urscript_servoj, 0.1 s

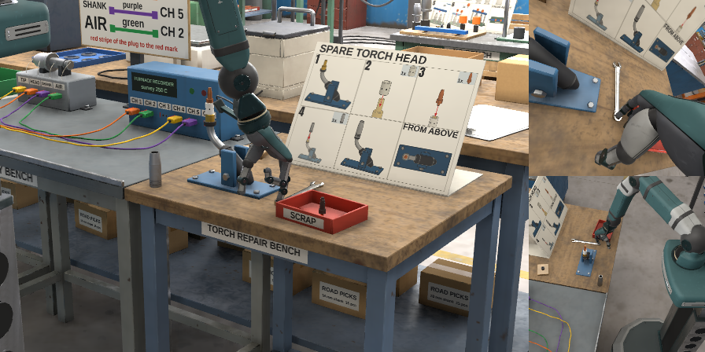R joints 54 70 95 -6 -10, 369 -404 31, -24 16 -96, 67 -68 -28, 47, tips 15 4 124, 15 89 126, 6 44 74. Torso joints 835. Base. Camera -1125 -1064 582, 87 38 -30, 40 -91 1
servoj([0.9358, 1.2304, 1.6516, -0.1031, -0.1737])
rq_move(130)
set_thumb([0.015, 0.004, 0.124])
set_index([0.015, 0.089, 0.126])
set_middle([0.006, 0.044, 0.074])
set_torso([0.835])
set_base([0.000, 0.000, 0.0000])

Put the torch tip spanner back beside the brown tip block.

servoj([0.9137, 1.2684, 1.5259, -0.0199, -0.1399])
set_index([0.015, 0.090, 0.125])
set_base([0.000, 0.000, -0.0002])
